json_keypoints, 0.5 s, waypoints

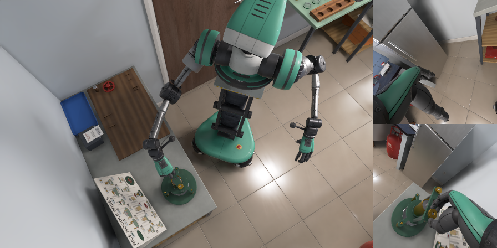R 617 -206 281, -1 -1 -100, 62 78 -1, 20, tips 15 30 124, 24 66 125, 6 65 125, -10 40 63, -21 39 57. L 226 441 121, -1 -1 -100, -98 -18 2, 96, tips 15 12 123, 21 -101 126, 4 -106 126, -13 -107 122, -28 -104 102. Base. Camera 837 48 1609, -35 -18 -92, -35 94 -5
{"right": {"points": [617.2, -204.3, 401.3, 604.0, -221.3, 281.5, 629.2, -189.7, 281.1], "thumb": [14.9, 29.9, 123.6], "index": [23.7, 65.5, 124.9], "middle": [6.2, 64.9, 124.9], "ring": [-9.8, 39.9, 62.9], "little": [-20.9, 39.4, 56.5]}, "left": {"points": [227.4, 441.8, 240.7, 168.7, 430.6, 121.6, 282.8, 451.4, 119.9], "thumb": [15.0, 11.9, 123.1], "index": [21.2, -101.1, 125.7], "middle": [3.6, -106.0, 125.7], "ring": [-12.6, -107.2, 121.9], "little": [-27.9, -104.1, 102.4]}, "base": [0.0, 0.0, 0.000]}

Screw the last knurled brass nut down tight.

{"right": {"points": [617.5, -203.6, 401.0, 604.0, -203.5, 281.1, 629.3, -204.9, 280.9], "thumb": [15.9, 41.4, 120.6], "index": [22.7, 57.4, 123.9], "middle": [6.2, 58.6, 122.9], "ring": [-9.7, 40.3, 57.7], "little": [-21.2, 40.5, 52.5]}, "left": {"points": [227.2, 441.9, 240.8, 168.5, 430.7, 121.6, 282.6, 451.6, 119.9], "thumb": [15.0, 12.0, 123.5], "index": [21.3, -104.9, 124.7], "middle": [3.7, -106.2, 125.7], "little": [-27.8, -104.4, 102.5]}, "base": [-0.1, 0.0, 0.000]}
